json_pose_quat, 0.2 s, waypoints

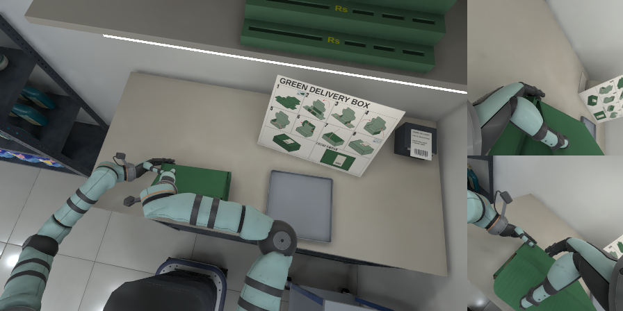R 456 39 1052, -19 17 -97, 98 4 -19, 81, tips 13 -11 103, 18 89 104, 4 90 105. L 557 85 942, 5 -100 2, -65 -2 76, 81, tips 14 6 104, 18 -89 104, 3 -90 105. Base. Camera 314 -193 1861, 34 6 -94, 19 -98 1
{"right": {"position": [0.456, 0.039, 1.052], "rotation": [0.128, -0.694, -0.708, 0.007], "gripper": 0.081, "thumb": [0.013, -0.011, 0.103], "index": [0.018, 0.089, 0.104], "middle": [0.004, 0.090, 0.105]}, "left": {"position": [0.557, 0.085, 0.942], "rotation": [0.661, 0.664, -0.226, 0.265], "gripper": 0.081, "thumb": [0.014, 0.006, 0.104], "index": [0.018, -0.089, 0.104], "middle": [0.003, -0.090, 0.105]}, "base": [0.000, 0.000, 0.000]}

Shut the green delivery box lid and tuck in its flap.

{"right": {"rotation": [0.128, -0.694, -0.708, 0.006], "thumb": [0.013, -0.011, 0.104], "middle": [0.004, 0.089, 0.105]}, "left": {"position": [0.556, 0.085, 0.942], "rotation": [0.661, 0.665, -0.226, 0.266], "thumb": [0.012, 0.005, 0.104]}}
